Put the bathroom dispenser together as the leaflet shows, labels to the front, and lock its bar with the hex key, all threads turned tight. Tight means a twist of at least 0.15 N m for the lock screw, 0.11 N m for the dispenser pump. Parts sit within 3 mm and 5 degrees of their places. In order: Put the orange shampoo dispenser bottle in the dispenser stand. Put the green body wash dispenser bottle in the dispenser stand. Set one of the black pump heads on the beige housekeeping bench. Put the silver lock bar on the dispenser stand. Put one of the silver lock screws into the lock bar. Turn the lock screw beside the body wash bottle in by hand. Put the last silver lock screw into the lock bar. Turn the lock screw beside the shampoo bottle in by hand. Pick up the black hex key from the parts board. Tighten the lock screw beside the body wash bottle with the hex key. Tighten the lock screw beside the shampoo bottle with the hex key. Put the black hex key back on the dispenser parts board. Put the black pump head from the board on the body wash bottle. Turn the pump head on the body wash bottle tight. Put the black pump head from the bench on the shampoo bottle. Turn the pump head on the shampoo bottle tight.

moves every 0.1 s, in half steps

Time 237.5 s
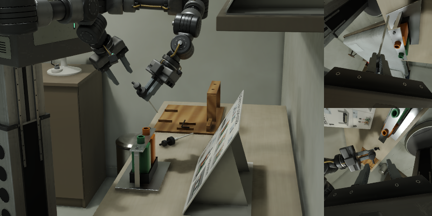C516 R465601665536580548429557459048e407540580 L477622680436573475558524423010e526553758

L446464454499520521500e492500432
L467476474499514515500
L485488488
hold
hold
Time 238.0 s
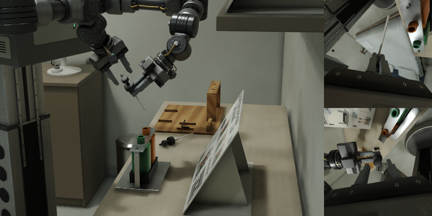C516 R465601665536580548429557459048e407540580 L469616673426565483546530417010e525553747

hold
hold
R501504503500498500500
R504508506
R509518512500496500500
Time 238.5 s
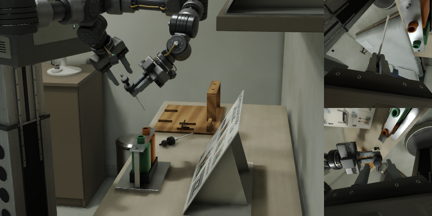C516 R465602665536580549429557458048e407540580 L469616673426565483546530417010e525553747

R511526517499494497500
R514532520499494497500
R514534522
R512528519
R509522516
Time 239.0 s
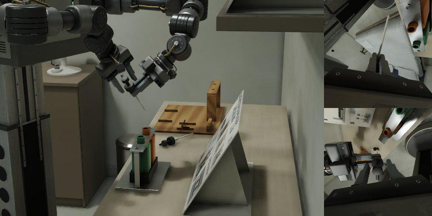C516 R468609670535580549431557455048e413547583 L469617673426565483547530417010e525553747

R507512509
R502508505
hold
hold
hold
R500500500500498500460
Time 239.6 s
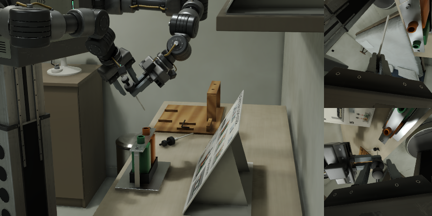C516 R469611671535580549431558456048e414548585 L469616673426565482547530417010e525553747

R500500500500498500460
R500500500500500500460
hold
R500500500500500500466
hold
hold
